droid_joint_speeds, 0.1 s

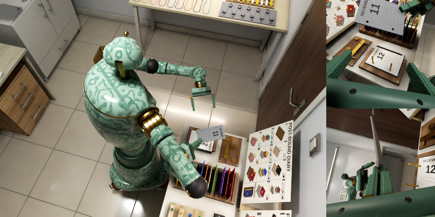R joints 15 87 -95 133 63 92 -11, 277 -330 211, 98 17 -9, 0 -47 -88, 3. L joints 55 -3 -56 58 -106 85 -114, 433 -167 200, -38 -81 -45, -85 49 -18, 110. Torso joints 373. Base. Camera -187 -711 1521, 27 44 -86, 84 -55 -2

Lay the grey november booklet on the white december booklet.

[-0.15, -1.12, 0.19, -0.29, 0.01, 0.81, -0.40, 1.00, 0.00, 0.00, 0.00, 0.00, 0.00, 0.00, 0.01, 0.00, 0.000, 0.000, 0.000, 0.00]
